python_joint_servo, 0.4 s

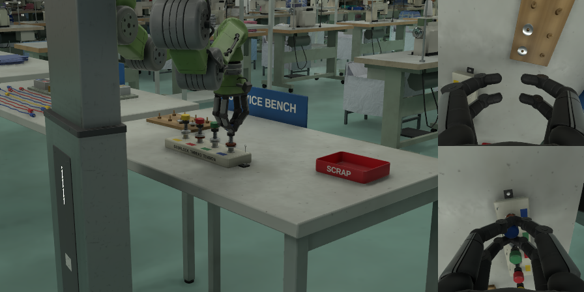R joints -46 -39 79 67 130 134 -8, 315 40 922, 0 0 -100, -100 -6 0, 0, tips 20 1 142, 18 8 148, -18 2 145, -18 -4 146. L joints 32 -21 68 71 74 -163 -114, 397 396 975, 0 0 -100, 91 41 0, 28, tips 18 22 131, 18 -22 130, -18 -22 130, -18 22 130. Torso joints 775. Base. Camera -567 -1415 1313, 49 84 -25, 86 -50 0
right.servo_j([-0.795, -0.685, 1.375, 1.161, 2.265, 2.345, -0.138])
right.gripper.move(0.000)
right.move_thumb(0.020, 0.001, 0.142)
right.move_index(0.018, 0.008, 0.148)
right.move_middle(-0.018, 0.002, 0.145)
right.move_ring(-0.018, -0.004, 0.146)
left.servo_j([0.560, -0.375, 1.191, 1.243, 1.290, -2.854, -1.985])
left.gripper.move(0.028)
left.move_thumb(0.018, 0.022, 0.131)
left.move_index(0.018, -0.022, 0.130)
left.move_middle(-0.018, -0.022, 0.130)
left.move_ring(-0.018, 0.022, 0.130)
torso.move(0.775)
base.move(0.000, 0.000, 0.000)

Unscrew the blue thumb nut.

right.servo_j([-0.793, -0.746, 1.485, 1.069, 2.317, 2.271, -1.008])
right.move_thumb(0.018, 0.023, 0.127)
right.move_index(0.018, -0.035, 0.114)
right.move_middle(-0.018, -0.035, 0.115)
right.move_ring(-0.018, 0.035, 0.115)
